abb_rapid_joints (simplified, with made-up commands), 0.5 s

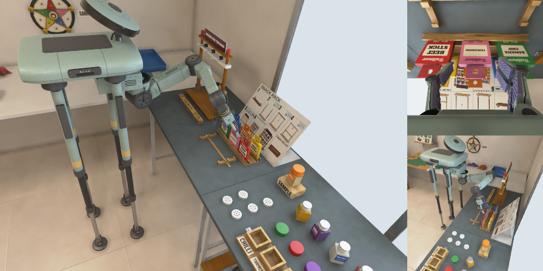R joints -14 108 84 116 101 94 78, 642 -313 932, 50 -1 -86, 2 100 0, 90. Torso joints 616. Base. Camera -60 -1222 1772, 39 68 -62, 90 -44 9
MoveAbsJ [-13.9,107.7,83.7,116.2,101.1,93.7,78.5], v10, fine, tool0;
g_MoveTo 89.6;
Set_torso [616.1];
Set_base [0.0,0.0,0.0];

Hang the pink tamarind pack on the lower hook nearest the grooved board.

MoveAbsJ [-13.8,105.8,87.2,114.7,104.0,91.4,79.5], v80, fine, tool0;
